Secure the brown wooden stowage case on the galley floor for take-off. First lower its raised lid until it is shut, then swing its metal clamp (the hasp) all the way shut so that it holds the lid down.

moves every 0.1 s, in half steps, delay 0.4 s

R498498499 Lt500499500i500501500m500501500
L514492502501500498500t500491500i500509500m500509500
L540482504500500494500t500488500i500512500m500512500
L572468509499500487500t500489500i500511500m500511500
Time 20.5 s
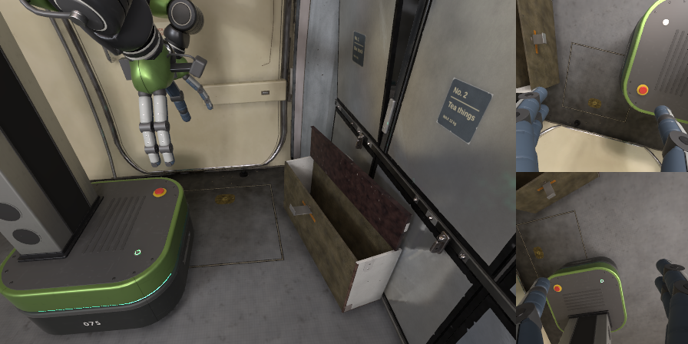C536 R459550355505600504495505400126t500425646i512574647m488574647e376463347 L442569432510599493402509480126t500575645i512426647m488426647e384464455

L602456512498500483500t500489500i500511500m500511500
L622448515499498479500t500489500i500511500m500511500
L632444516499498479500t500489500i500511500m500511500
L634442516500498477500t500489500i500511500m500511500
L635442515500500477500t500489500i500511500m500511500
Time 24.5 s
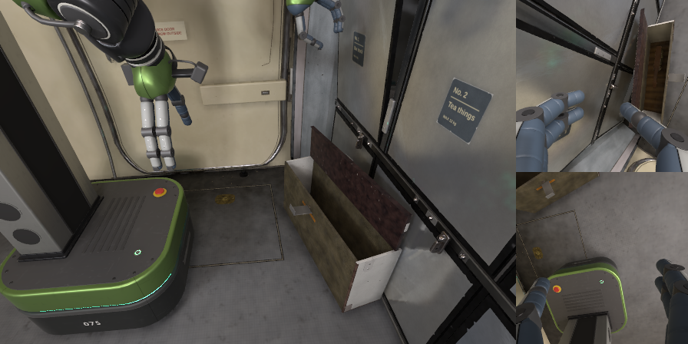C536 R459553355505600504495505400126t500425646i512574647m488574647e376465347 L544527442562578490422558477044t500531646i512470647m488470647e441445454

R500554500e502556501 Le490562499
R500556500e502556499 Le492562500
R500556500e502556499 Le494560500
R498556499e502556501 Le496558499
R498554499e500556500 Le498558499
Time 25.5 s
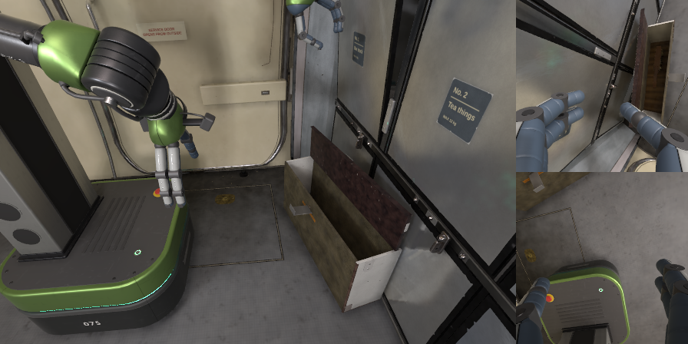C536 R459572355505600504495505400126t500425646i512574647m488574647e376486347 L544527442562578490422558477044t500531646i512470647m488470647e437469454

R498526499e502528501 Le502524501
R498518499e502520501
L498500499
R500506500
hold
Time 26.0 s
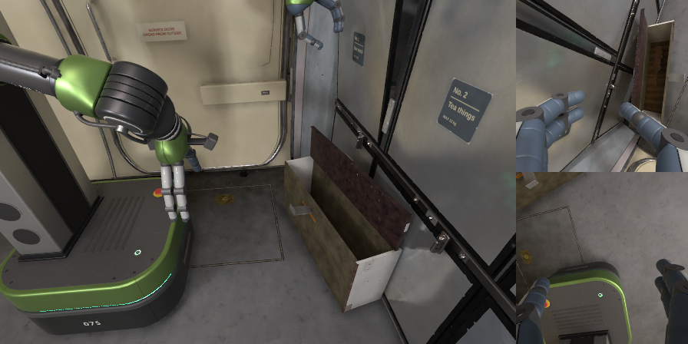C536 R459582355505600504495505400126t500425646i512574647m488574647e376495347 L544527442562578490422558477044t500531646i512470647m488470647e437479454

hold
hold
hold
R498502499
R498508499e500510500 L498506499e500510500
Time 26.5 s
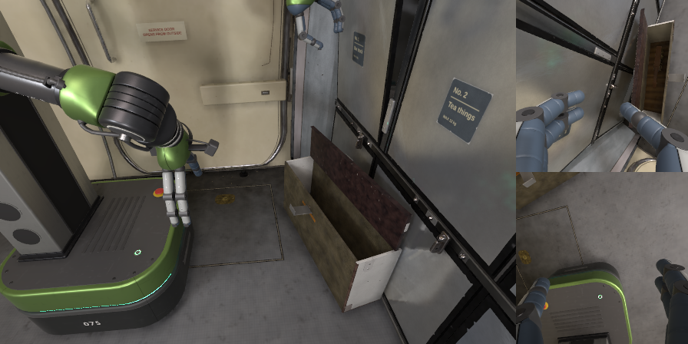C536 R459585355505600504495505400126t500425646i512574647m488574647e376498347 L544527442562578490422558477044t500531646i512470647m488470647e437481454

R498516499e500520500 L498516499e500520500
R498528499e500532500 L498528499e500532500
R498538499e500540500 L500538500e500540500
R500550500e502548501 L499548502e500548500
R499560502e504554499 L499558502e500554500
R499568502e506558500 L498568501e498558499
R498568501e504558499 L498568499e498558499
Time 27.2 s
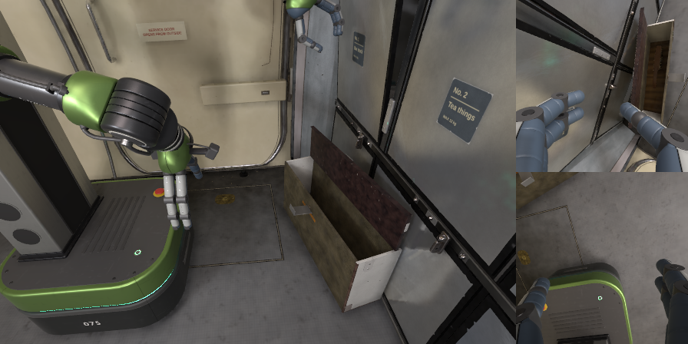C536 R459587355505600504495505400126t500425646i512574647m488574647e376500347 L544529442562578490422558477044t500531646i512470647m488470647e437483454

R498562499e504558499 L498562499e500558500
R500556500e502558501 L498556499e500556500
R500554500e502558501 L498554499e500556500
R500556500e502558501 L498556499e500556500
R500558500e502558501 L498558499e500556500
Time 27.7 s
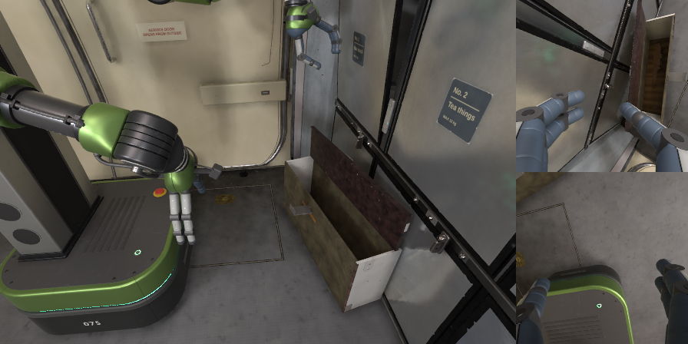C536 R458599355505600504495505400126t500425646i512574647m488574647e376511347 L544541442562578490422558477044t500531646i512470647m488470647e437494454

R500556500e502558501 L498556499e500556500
R500556500e502558501 L500556500e500556500
R498554499e500558500 L500552500e500556500
R498556499e500558500 L499554502e500558500
R498558499e502558501 L498556501e500558500
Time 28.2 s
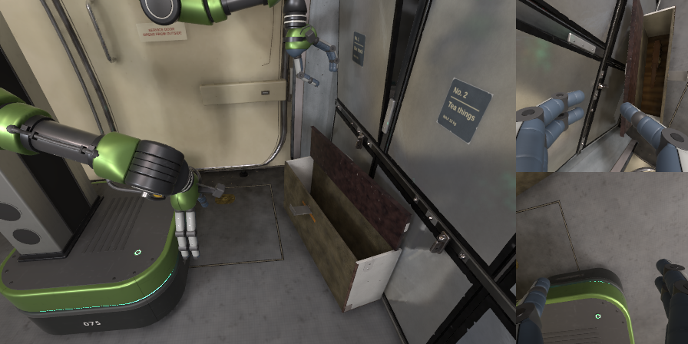C536 R459611355505600504495505400126t500425646i512574647m488574647e377522347 L544553442562578490422558477044t500531646i512470647m488470647e437505454

R500556500e502558501 L498556501e500558500
R500556500e502558501 L498558499e500558500
R500556500e502558501 L500556500e500558500
R500558500e502558501 L500558500e500558500
R500558500e502558501 L500556500e500558500
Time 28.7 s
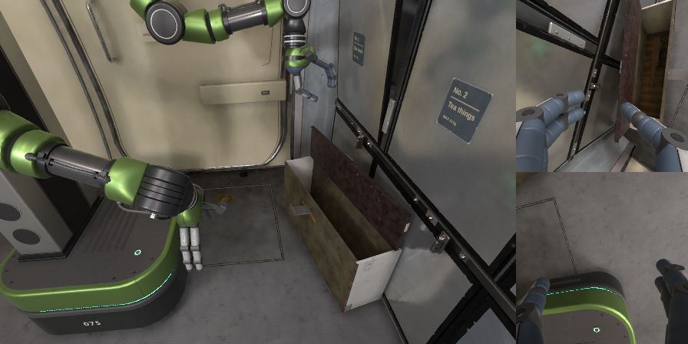C536 R458623355505600504495505400126t500425646i512574647m488574647e376534347 L544565442562578490422558477044t500531646i512470647m488470647e437517454

R500556500e500558500 L498556499e500558500
R498558499e500558500 L498556499e500558500
R498558499e500558500 L498556499e500558500
R498556499e500558500 L498556499e500558500
R500556500e500558500 L500556500e500558500
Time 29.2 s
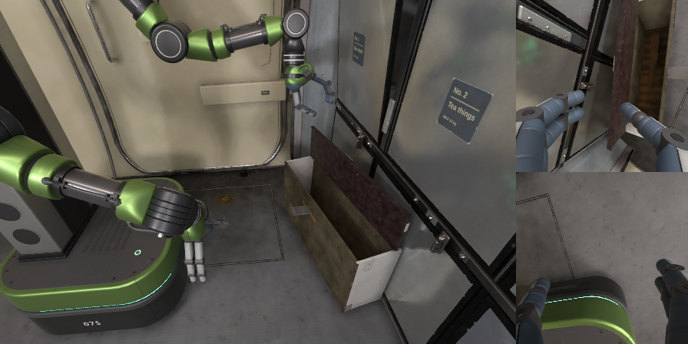C536 R459634355505600504495505400126t500425646i512574647m488574647e377546347 L544576442562578490422558477044t500531646i512470647m488470647e437529454

R500558500e502558501 L500556500e500558500
R500556500e500558500 L500556500e500558500
R500552500e498558499 L498550499e500558500
R500542500e496556501 L498542499e500556500
R498532501e496544501 L498532499e500544500
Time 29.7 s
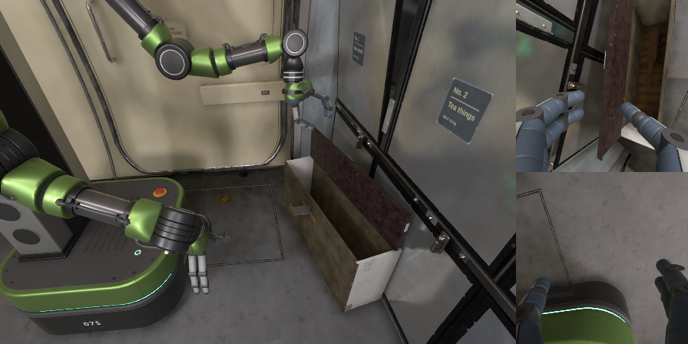C536 R459646355505600504495505400126t500425646i512574647m488574647e376557347 L544588442562578490422558477044t500531646i512470647m488470647e437540454

R498520501e498528499 L500520500e500528500
hold
R500504500
hold
hold
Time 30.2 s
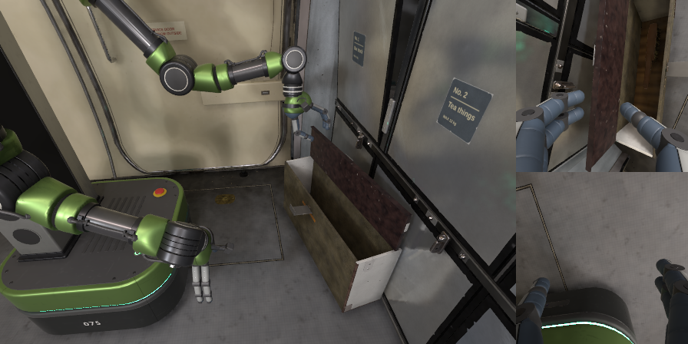C536 R459656355505600504495505400126t500425646i512574647m488574647e376569347 L544598442562578490422558477044t500531646i512470647m488470647e437552454

hold
L530518510t500494500i500505500m500505500
L561536520499500502500
L578556525t500499500i500501500m500501500
L573566523t500492498i500506499m500506499
L551572518t500499500i500501500m500501500
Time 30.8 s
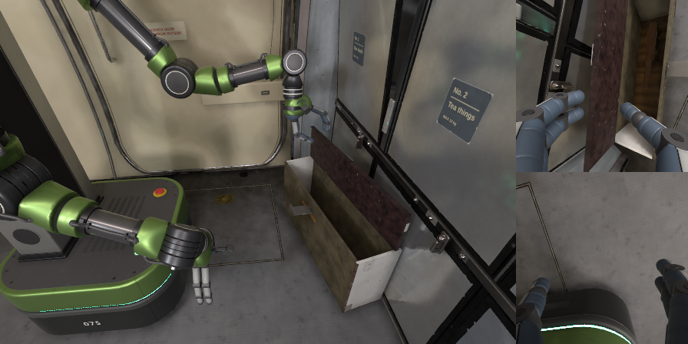C536 R459657355505600504495505400126t500425646i512574647m488574647e376570347 L544599442562578490422558477044t500531646i512470647m488470647e437553454

L530572512t500493498i500505499m500505499
L507566504t500502500i500500501m500500501
L490556497i500499500m500499500
L475542493t500503501i500499500m500499500
L464532488502498501500
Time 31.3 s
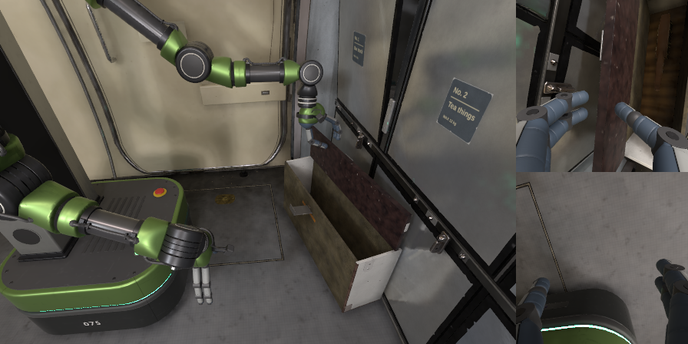C536 R459657355505600504495505400126t500425646i512574647m488574647e376570347 L557610446561579490421557477030t500523645i512476646m488476646e451541456

L452526485
L443526481504496501500
L439528482504496499500i500502500
L441532482505496497500
L444540483506498493500
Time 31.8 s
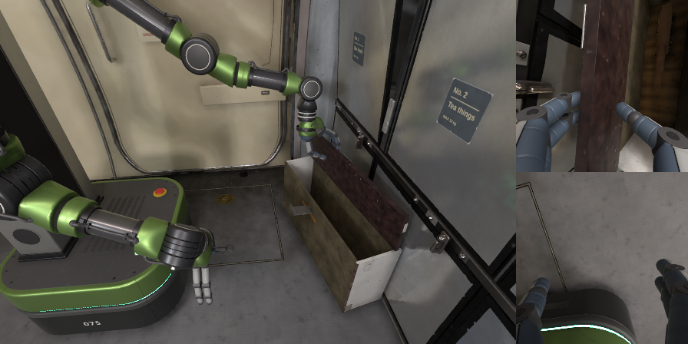C536 R459657355505600504495505400126t500425646i512574647m488574647e376570347 L556620446561579490422558477032t500525645i512475647m488476646e454538455

L450546485506498491500
L458552487507498487500
L466554489508496486500
L473552491508496484500i500499500
L479546493509498482500
